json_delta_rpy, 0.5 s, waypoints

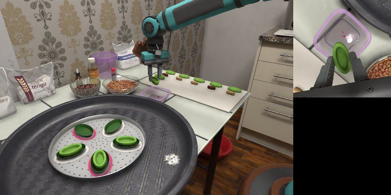R 733 -68 107, 0 -1 -100, 65 76 0, 31. Camera 343 678 449, 45 -76 -46, -87 -50 -2

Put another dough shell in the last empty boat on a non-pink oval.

{"arm": {"position": {"x": 12.8, "y": 210.1, "z": -2.0}, "rotation": {"roll": 0.3, "pitch": 0.0, "yaw": -30.4}, "grip": 0.26}}
